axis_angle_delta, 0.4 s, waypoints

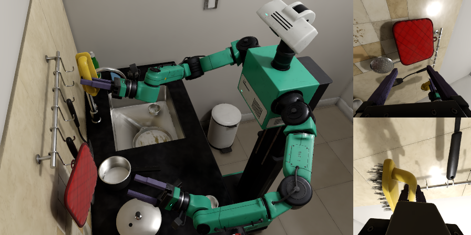R 748 -83 1404, 94 -13 32, 2 94 33, 17. L 644 257 1237, 86 -41 30, -34 0 94, 80. Camera 642 665 2015, -19 -63 -75, -97 25 3

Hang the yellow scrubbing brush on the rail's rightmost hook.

right position: 4.2 0.1 0.0; rotation: -0.42 0.52 0.74 0.2; gripper: 0.0
left position: 0.0 0.0 0.0; rotation: -0.10 -0.80 -0.59 0.1
